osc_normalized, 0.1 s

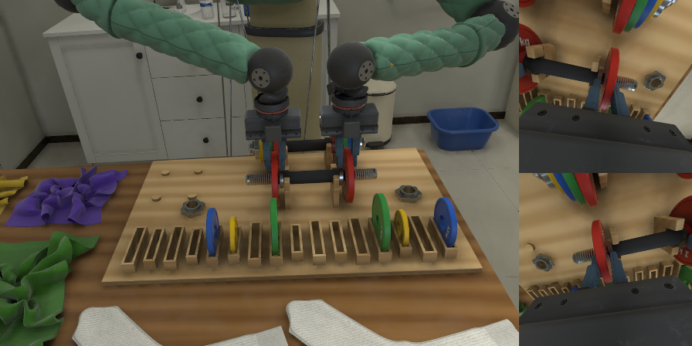R 703 198 113, 0 0 -100, -28 96 0, 18. L 660 344 113, 0 0 -100, -28 96 0, 18. Camera 1484 443 613, -79 -29 -54, -30 95 -7

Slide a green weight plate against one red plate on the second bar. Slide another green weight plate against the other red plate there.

[0.000, 0.001, 0.039, 0.000, 0.000, 0.000, 0.67, -0.001, -0.001, 0.051, 0.000, 0.000, 0.000, 0.67]
